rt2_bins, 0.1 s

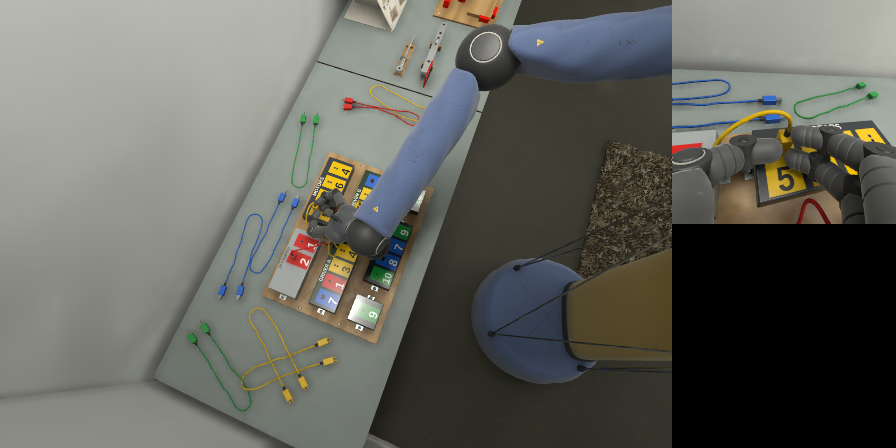R 957 -106 927, 66 -48 -57, -49 -86 15, 5, tips 0 -13 157, 15 16 161, -15 12 169. Base. Camera 790 285 2005, 9 -31 -95, -99 -14 -5

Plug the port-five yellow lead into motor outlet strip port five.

0 128 128 127 128 128 128 255 128 128 128 128 128 128 128 128 128 128 128 128
